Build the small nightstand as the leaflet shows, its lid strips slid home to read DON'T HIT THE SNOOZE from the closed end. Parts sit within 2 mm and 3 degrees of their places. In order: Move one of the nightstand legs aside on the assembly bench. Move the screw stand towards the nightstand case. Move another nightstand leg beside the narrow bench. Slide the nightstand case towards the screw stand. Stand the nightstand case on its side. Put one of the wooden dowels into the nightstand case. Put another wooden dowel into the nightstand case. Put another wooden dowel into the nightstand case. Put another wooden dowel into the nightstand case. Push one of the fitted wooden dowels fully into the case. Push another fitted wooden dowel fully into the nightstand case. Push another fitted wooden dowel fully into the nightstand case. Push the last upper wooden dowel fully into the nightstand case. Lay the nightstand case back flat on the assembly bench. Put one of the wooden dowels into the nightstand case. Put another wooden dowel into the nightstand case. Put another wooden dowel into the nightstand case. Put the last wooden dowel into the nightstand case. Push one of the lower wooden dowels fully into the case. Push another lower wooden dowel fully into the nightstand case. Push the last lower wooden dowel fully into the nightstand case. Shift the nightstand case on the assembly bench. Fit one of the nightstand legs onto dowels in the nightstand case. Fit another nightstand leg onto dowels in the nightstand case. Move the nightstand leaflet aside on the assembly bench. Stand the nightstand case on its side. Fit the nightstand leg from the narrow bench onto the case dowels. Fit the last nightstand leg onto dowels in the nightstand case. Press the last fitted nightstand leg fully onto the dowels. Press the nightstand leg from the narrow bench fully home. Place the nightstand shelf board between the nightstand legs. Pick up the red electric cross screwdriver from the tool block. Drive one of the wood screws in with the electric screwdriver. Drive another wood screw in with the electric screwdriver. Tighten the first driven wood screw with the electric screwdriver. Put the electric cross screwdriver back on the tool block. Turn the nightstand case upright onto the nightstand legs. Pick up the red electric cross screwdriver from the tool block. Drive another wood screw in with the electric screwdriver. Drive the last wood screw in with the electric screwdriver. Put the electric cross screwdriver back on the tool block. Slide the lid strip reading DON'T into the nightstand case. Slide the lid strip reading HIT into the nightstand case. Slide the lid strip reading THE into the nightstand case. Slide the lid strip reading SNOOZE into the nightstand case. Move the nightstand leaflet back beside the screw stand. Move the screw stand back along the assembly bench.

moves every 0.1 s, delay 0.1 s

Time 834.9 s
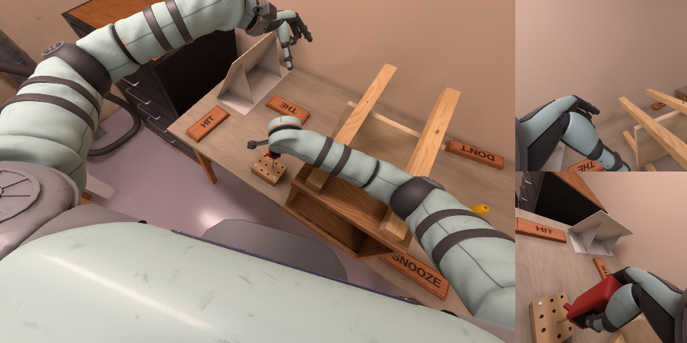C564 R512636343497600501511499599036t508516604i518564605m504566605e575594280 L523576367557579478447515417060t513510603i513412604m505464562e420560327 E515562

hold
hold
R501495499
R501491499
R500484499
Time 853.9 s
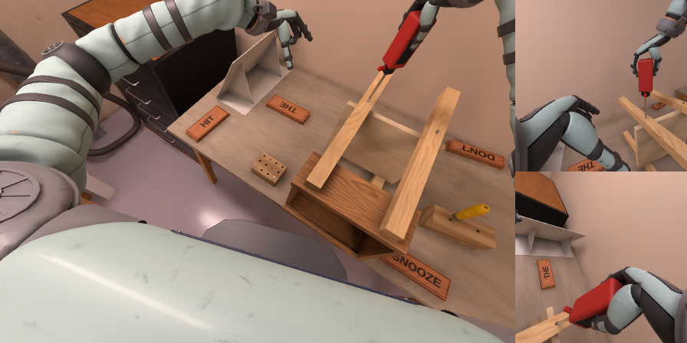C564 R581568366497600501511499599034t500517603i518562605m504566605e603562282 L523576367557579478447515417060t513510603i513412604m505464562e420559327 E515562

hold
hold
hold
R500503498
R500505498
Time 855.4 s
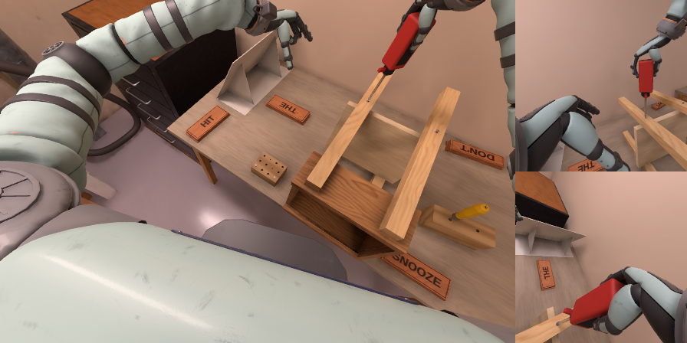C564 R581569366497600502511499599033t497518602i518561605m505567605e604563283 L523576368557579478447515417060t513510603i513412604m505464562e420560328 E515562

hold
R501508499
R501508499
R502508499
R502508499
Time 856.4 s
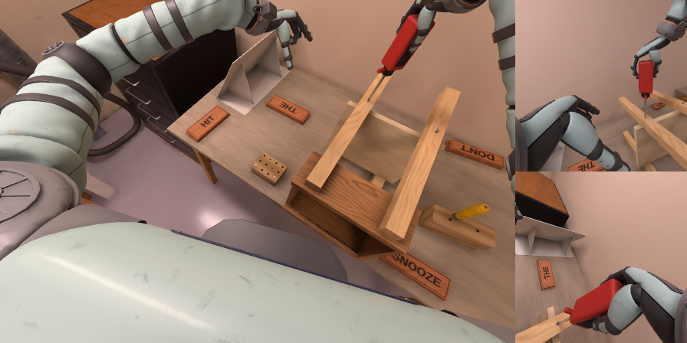C564 R581570366497600502510498599033t498518602i517561605m504567605e604563283 L523576368557579478447515417060t513510603i513412604m505464562e420560328 E515562

hold
hold
hold
hold
hold
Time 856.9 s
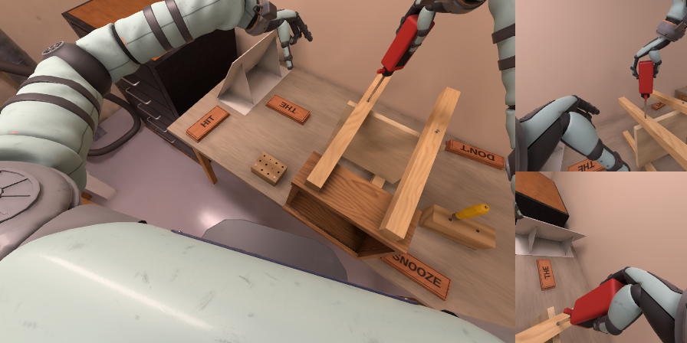C564 R581570366497600502510499599033t497518602i517561605m504567605e604563282 L523576368557579478447515417060t513510603i513412604m505464562e420559328 E515562

hold
Rt520542482m499481495
hold
hold
hold
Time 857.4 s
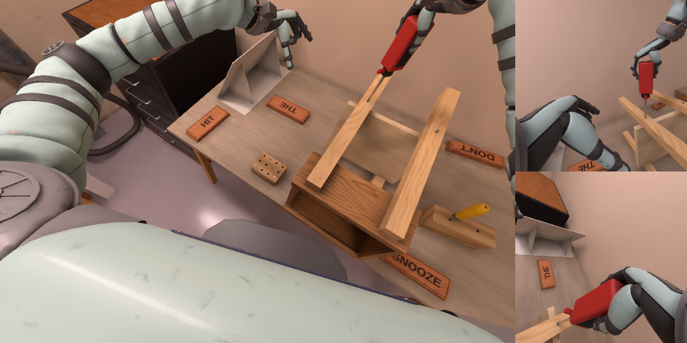C564 R581570366497600502510499599033t498518602i517561605m504567605e604563282 L523576368557579478447515417060t513510603i513412604m505464562e420559328 E515562

hold
hold
hold
hold
hold
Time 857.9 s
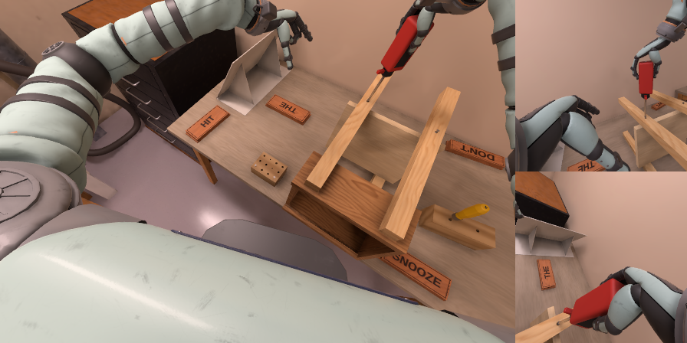C564 R581570366497600502510499599033t498518602i517561605m504567605e603563282 L523576368557579478447515417060t513510603i513412604m505464562e420559327 E515562

hold
hold
hold
hold
hold
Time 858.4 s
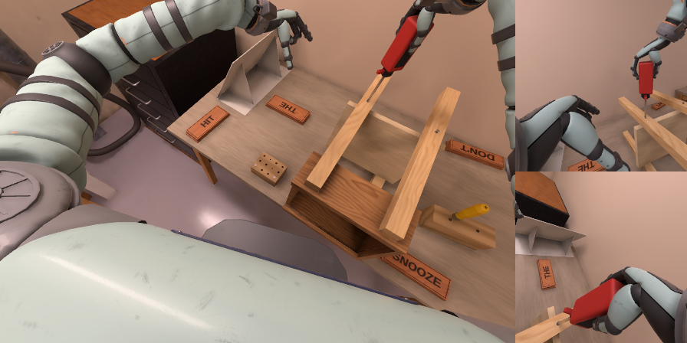C564 R581570366497600502510499599033t498518602i517561605m504567605e603564282 L523576368557579478447515417060t513510603i513412604m505464562e420559327 E515562

hold
hold
R501506499
R501507498
R501508498
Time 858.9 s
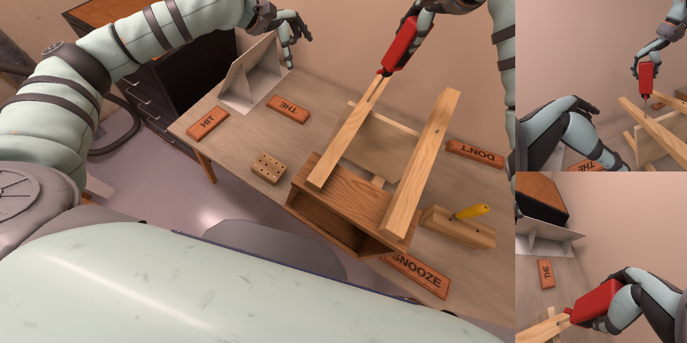C564 R581570366497600502510499599033t498518602i517561605m504567605e603564282 L523576368557579478447515417060t513510603i513412604m505464562e420559327 E515562

hold
hold
R502509500
hold
hold
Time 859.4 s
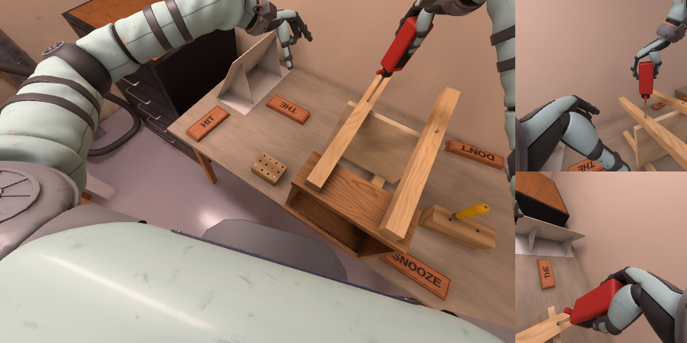C564 R581571366497600502510498599033t498518602i517561605m504567605e604564282 L523576368557579478447515417060t513510603i513412604m505464562e420560328 E515562

Rt518542482
hold
R501509499
hold
hold
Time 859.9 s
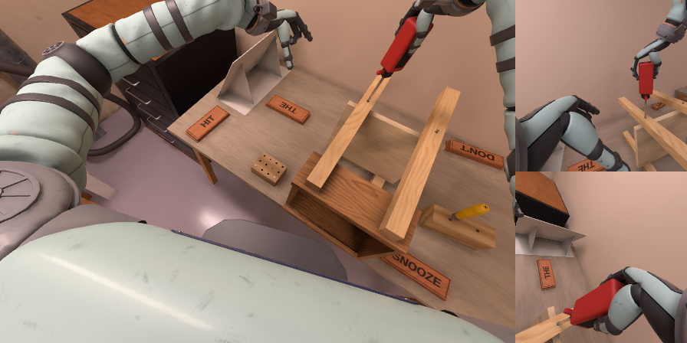C564 R581571366497600502510498599033t497518602i517561605m504567605e604564282 L524576368557579478447515417060t513510603i513412604m505464562e420560328 E515562

hold
hold
R502509499
hold
hold
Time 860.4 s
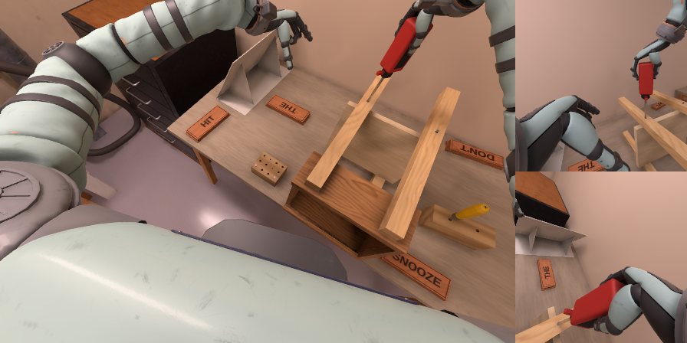C564 R581571366497600502510498599033t496518602i517561605m504567605e604564282 L523576368557579478447515417060t513510603i513412604m505464562e420559328 E515562

hold
hold
R502509499
hold
hold
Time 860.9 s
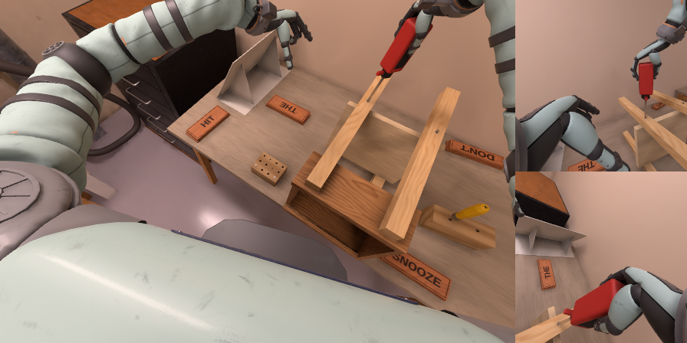C564 R581571366497600502510498599033t496518602i517561605m504567605e604564282 L523576368557579478447515417060t513510603i513412604m505464562e420560328 E515562

hold
hold
hold
R502509499
hold
